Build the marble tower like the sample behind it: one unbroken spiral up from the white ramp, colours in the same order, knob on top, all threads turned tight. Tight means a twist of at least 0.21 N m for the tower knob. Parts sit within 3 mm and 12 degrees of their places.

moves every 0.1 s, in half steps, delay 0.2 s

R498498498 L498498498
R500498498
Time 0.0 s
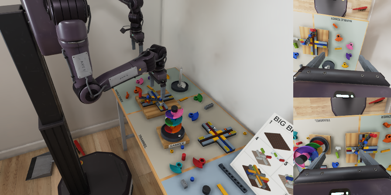C537 R510650465500600500458500591110e439609411 L482632548500600500458500591110e421533578

R506492504500496496500
R515484515503488490500
R524472524503480482500
R532460534504474476500
R535450547504466470500
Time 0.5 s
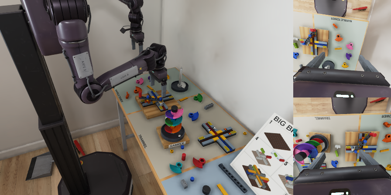C537 R513648467505600501453502588110e442609410 L482631549500600500458500591110e421533578

R534442557502460466500
R532436562503452462500
R523432568501444460500
R509432571497438458500
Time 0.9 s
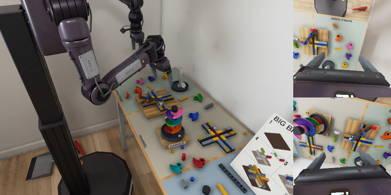C537 R521636479528596507432514572110e454608406 L482632549500600500458500591110e421533578

R495436570495434458500
R482448561491430459500
R468464550485426459500
R455482537481424463500e584450472
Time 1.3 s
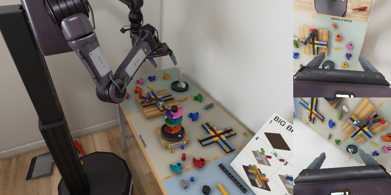C537 R522622495550584523415541532110e470603400 L482632549500600500458500591110e421533578

R448500520476424468500e580444475
R445516506474426474500e574440475
R444530492471428480500e570434477
R445536482471434486500e563432484
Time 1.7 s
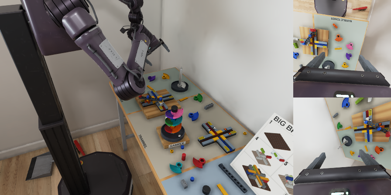C537 R512620502553575541428564475110e489590394 L482632548500600500458500591110e421533578

R452540473472440494500e557428488
R458540463474446500500e551426491
R467538454474452502500e547426493
R476536444472458504500e540428497
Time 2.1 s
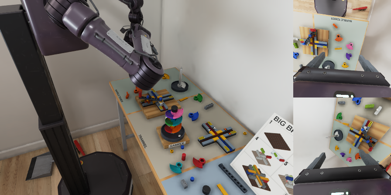C537 R501628498538580546457560432110e501574390 L482631548500600500458500591110e421533578

R484534435471466508500e532430496
R491530423471472510500e526428494
R496526416471476510500e521432491
R502522414471480510500e517438491
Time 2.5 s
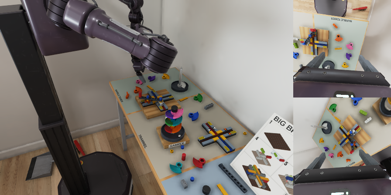C537 R497637485522590537478542412110e509558388 L482631548500600500458500591110e421533578

R506516414473484510500e511442493
R508510416475490510500e507448490
R505504422477494510500e505454492
R505500428479496509500e502460494
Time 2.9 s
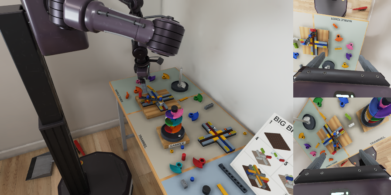C537 R498641466510598520489521403110e511545385 L482631548500600500458500591110e421533578

R504498436481496509500e503464492
R502498446485498507500e501472492
R501496458490500505500e500476494
R500496470492500505500e500486498
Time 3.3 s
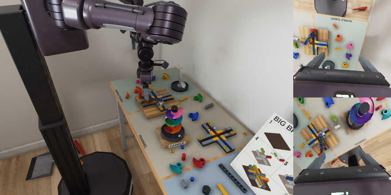C537 R499641451503600505491506401110e511538382 L482631548500600500458500591110e421533578

R499498482e500492500
R499498492498500500500
hold
hold
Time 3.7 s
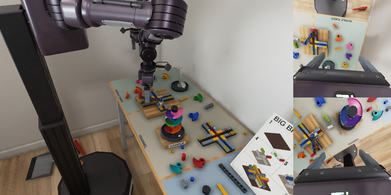C537 R500641445500600501491500400110e511535381 L482631548500600500458500591110e421533578

hold
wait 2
R496498498
hold
hold
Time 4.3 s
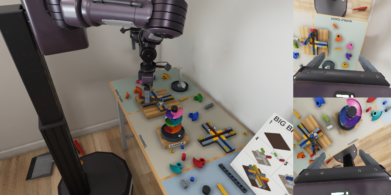C537 R499641445500600500491500400110e511535382 L482631548500600500458500591110e421533578

R498498498500500500460
R505490492500496498460
R517480481498490496460
R541480461499482492500
R562486444501472486460
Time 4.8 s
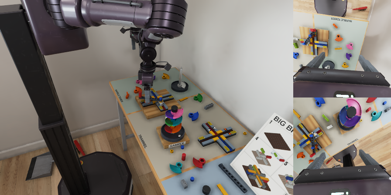C537 R501639444501600500494500400105e510534379 L482632548500600500458500591110e421533578

R573496433501466482460
R577506429501464482470e455508425
R579514429503464482500e445520420
R579518431505464482500e439524424
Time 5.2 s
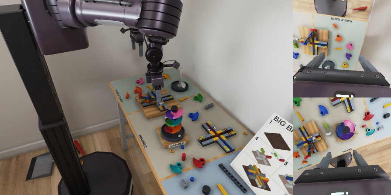C537 R515637432512599502515500401070e502533363 L482631548500600500458500591110e421534578

R577526431507464482500
R575532431507464482500
R575538435507464482500
R573544437509466485500
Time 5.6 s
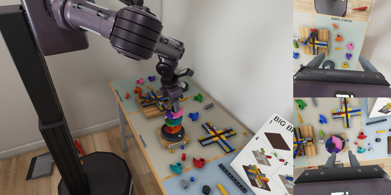C537 R532643416522597511541500409040e488537349 L482631548500600500458500591110e421533578

R570554439511466485500
R566562440511468487500
R560574448509470489500e528536528
R553586458509474489500
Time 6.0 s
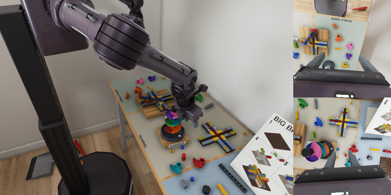C537 R549654401529593524563500422040e487539348 L482631548500600500458500591110e421533578

R536598468509480493500
R525596480506486494500
R511576493
R498548504502498498500
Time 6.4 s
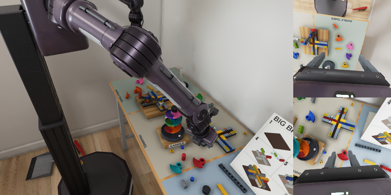C537 R560674391530589534576500434040e495552358 L482631548500600500458500591110e421533578

R493522508
R496506504500500500500
hold
hold
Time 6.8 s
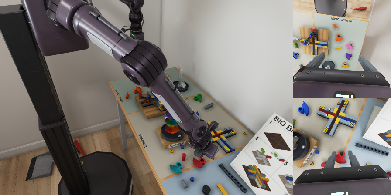C537 R561683391530588536577500436040e496558362 L482631548500600500458500591110e421533578

hold
hold
R496498504
R496496504
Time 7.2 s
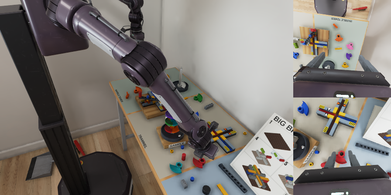C537 R561683391530588536577500436040e496558362 L482631548500600500458500591110e421533578

hold
hold
hold
R498508502
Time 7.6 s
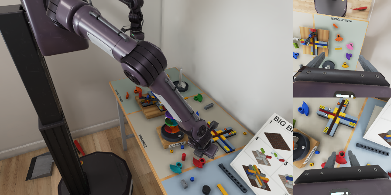C537 R561683391530588536577500436040e496558362 L482631548500600500458500591110e421533578

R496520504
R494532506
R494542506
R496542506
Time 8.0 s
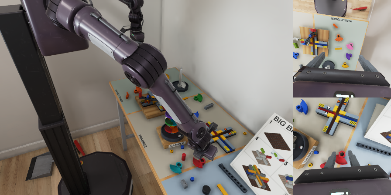C537 R561688392530588536577500436040e496562365 L482631548500600500458500591110e421533578

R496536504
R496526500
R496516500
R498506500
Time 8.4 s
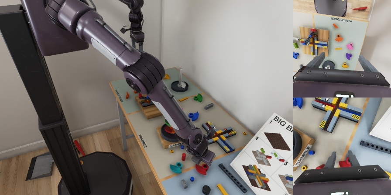C537 R560696392530588536577500436040e496571371 L482631548500600500458500591110e421533578

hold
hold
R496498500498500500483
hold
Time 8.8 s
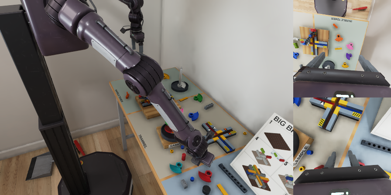C537 R560698392530588536577500436040e495572372 L482631548500600500458500591110e421533578

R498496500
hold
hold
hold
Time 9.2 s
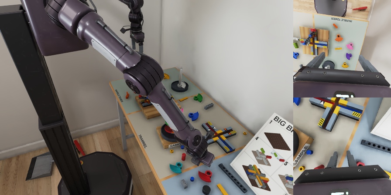C537 R560698392530589536577500436023e495572372 L482631548500600500458500591110e421533578

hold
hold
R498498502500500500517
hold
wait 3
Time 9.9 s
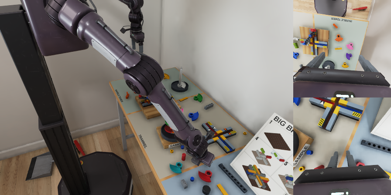C537 R560698392530589536577500436040e495572372 L482631548500600500458500591110e421533578

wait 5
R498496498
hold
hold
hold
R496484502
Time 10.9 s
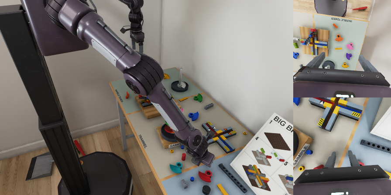C537 R560698392530589536577500436040e495572372 L482631548500600500458500591110e421533578

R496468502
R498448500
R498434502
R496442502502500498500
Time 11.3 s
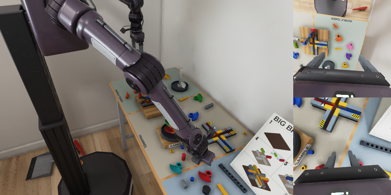C537 R560693392530589535577500436040e496565367 L482631548500600500458500591110e421533578

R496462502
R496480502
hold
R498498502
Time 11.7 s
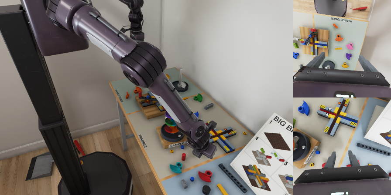C537 R560683392531588536577500436040e496557361 L482631548500600500458500591110e421534578

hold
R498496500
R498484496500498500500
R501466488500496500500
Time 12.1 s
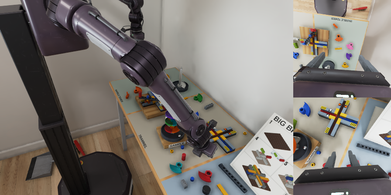C537 R560683392530588536577500436040e496557361 L482631548500600500458500591110e421534578

R502438478500494500500
R502414468500490500500
R505398462500488500500
R507392460500486500500
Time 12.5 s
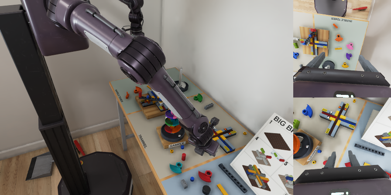C537 R561673389529588537579500439040e492548354 L482631548500600500458500591110e421533578

R507394460500486502500
R506406464500488502500
R506436474500490500500
R503464482500494500500
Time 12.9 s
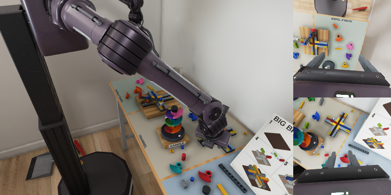C537 R563650379525588540585500447040e484539346 L482631548500600500458500591110e421534578

R501484490
hold
hold
hold
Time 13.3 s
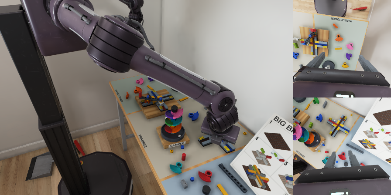C537 R564644376524588541587500450040e483538345 L482631548500600500458500591110e421534578

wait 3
R496496502
hold
hold
R498498502
hold
R496504502e508508505 L498506500e506508498
R496516500e506518504 L498518500e504518498
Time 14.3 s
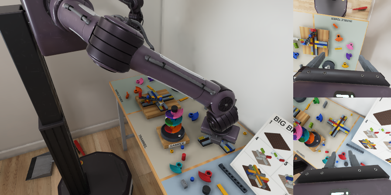C537 R564644376524588541587500450040e483538345 L482631548500600500458500591110e421534578

R496530500e508530505 L496530502e506530498
R498538502e510538507 L498540502e506538498
R498538502e510538507 L498542500e506538498
R498534502e508534507 L498534500e506534498
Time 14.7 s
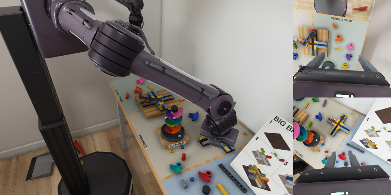C537 R564649376524588541587500450040e483544345 L482637548500600500458500591110e421539578

R498526500e506530504 L496526502e504530500
R496524500e504528502 L496526502e504530500
R496530500e506536502 L496532500e504534498
R498536502e506542504 L496538500e506540498
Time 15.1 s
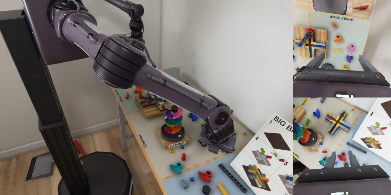C537 R564657376523588541587500450040e484550345 L482644548500600500458500591110e421546578

R496536502e506542502 L498536502e504538498
R498536502e506540504 L498538502e504538498
R498534500e506538504 L498536500e504538498
R496532500e506536504 L496536500e506538498
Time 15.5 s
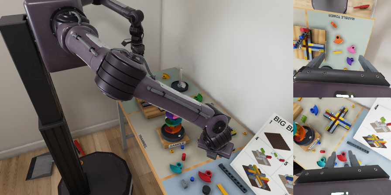C537 R564665376523588541587500450040e484559345 L482653548500600500458500591110e421555578

R496524500e504530502 L496526502e506532500
R496524500e504528502 L498524502e504528500
R498530502e506536504 L498532500e504532498
R498532502e506536504 L498534500e504534498
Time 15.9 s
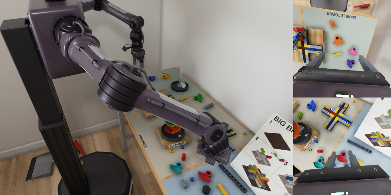C537 R563672376524588541587500450040e484566345 L482660548500600500458500591110e421562578

R498532502e506534504 L498532502e504534498
R500528502e504538502 L498532502e504536498
R496524500e500538500 L496526500e500534500
R496514500e500526500 L496514500e502522500
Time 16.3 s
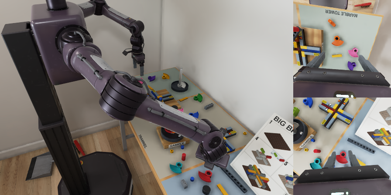C537 R564680376523588541587500450040e484574345 L482668548500600500458500591110e422570578

hold
hold
hold
hold
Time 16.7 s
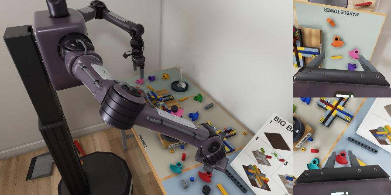C537 R564682376524588541587500450040e483577345 L482670548500600500458500591110e421572578

hold
R496508502
R496520500500498500500
R496536500
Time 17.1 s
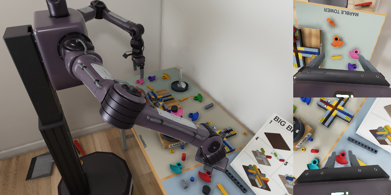C537 R564683376524588541587500450040e483577345 L482670548500600500458500591110e421572578

R498546498
R498546500
R498538500
R498526500
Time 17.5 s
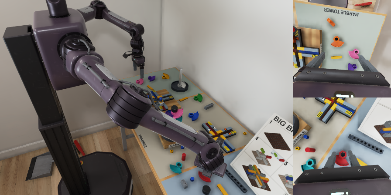C537 R563693376523588541587500451040e487581348 L482670548500600500458500591110e421572578

R498516500
R498506502
R498500502
R496498500498500500500
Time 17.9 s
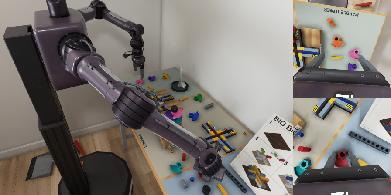C537 R564698376523588541587500451040e489583350 L482670548500600500458500591110e421572578

R496498500498500500483
hold
hold
hold
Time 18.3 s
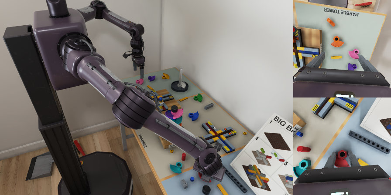C537 R563698376523589540587500451040e489583350 L482670548500600500458500591110e421572578

hold
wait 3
R498480502
R498460502
R498440502
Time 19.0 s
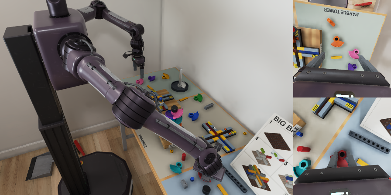C537 R563697376523589540587500451028e489582350 L482670548500600500458500591110e421572578

R498430506500504500500
R505434520500520500500
R511444539500536500500
R514450553500548500500
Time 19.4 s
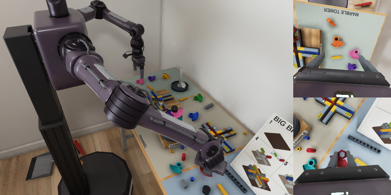C537 R564684377525588539585499448028e482577344 L482670548500600500458500591110e421572578

R518448561502556500500
R518450563502560500500
R518452563500562500500
R518454563500562500500
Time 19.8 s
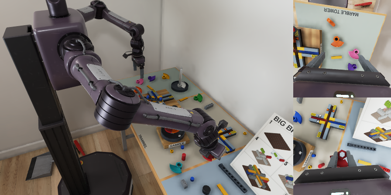C537 R568673388538588528559500419028e480576343 L482670548500600500458500591110e421573578

R520454566500562500500e557492540
R520456566500562500500e568490557
R520456564500562500500e575486571
R518460563500562500500
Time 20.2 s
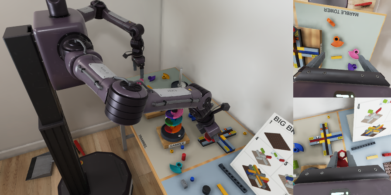C537 R572663403546588508516501401028e491574351 L482670548500600500458500591110e421573578

R518460565500564500500
R518462565500564500500
R518464565500564500500e567482635
R516470563500562500500e554472646
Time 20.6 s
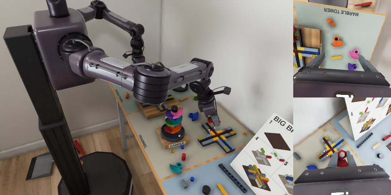C537 R577655417545588486469501405028e507572371 L482670548500600500458500591110e421572578

R516470559498558500500e534470647
R509482543500542500500e520476620
R504492526500526500500e505486579
R499498510500512498500
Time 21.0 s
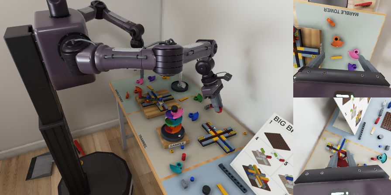C537 R582649430534588468431500427028e514566399 L482671548500600500458500591110e421573578

hold
hold
R498500498
B500500501
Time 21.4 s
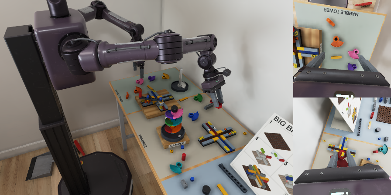C537 R582648432532588465426500433028e515565403 L482670548500600500458500591110e421573578

B501503508
B502508520
B503513535
B504517548
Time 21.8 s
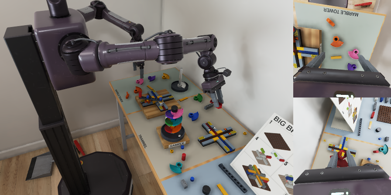C537 R583649436532588466427501432028e516565408 L481670550500600500457500590110e417573580

B505521558
B505525565
B505526570
B505526572
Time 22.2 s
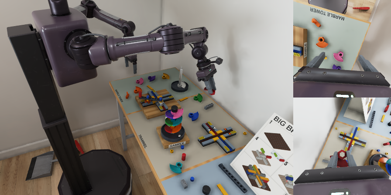C537 R580649473537588471438500421028e519565437 L462671570500600500443500582110e392573590

B505525569
B504524564
B504521556
B504516546
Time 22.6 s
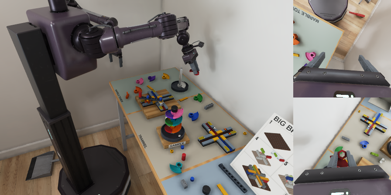C537 R568648522543588480457500410028e516565473 L431671591500600500427500568110e359573596

B503511533
B501507519
hold
hold
